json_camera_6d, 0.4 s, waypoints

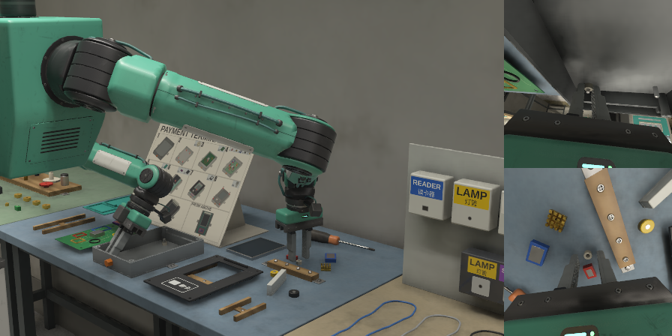R 116 214 1728, 0 97 24, -86 13 -50, 30. L -351 212 1753, -51 85 -10, 52 21 -83, 13. Base. Camera 638, 0 -97 -23
{"right": {"position": [0.116, 0.214, 1.728], "rotation": [0.514, 0.208, -0.832, -0.858, 0.129, -0.497], "gripper": 0.030}, "left": {"position": [-0.351, 0.212, 1.753], "rotation": [0.689, 0.474, 0.548, 0.516, 0.211, -0.830], "gripper": 0.013}, "base": [0.000, 0.000, 0.000]}

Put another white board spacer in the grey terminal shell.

{"right": {"position": [0.117, 0.217, 1.728], "rotation": [0.515, 0.208, -0.832, -0.857, 0.129, -0.498], "gripper": 0.030}, "left": {"position": [-0.351, 0.214, 1.753], "rotation": [0.690, 0.473, 0.548, 0.515, 0.211, -0.831], "gripper": 0.000}, "base": [0.000, 0.000, 0.000]}
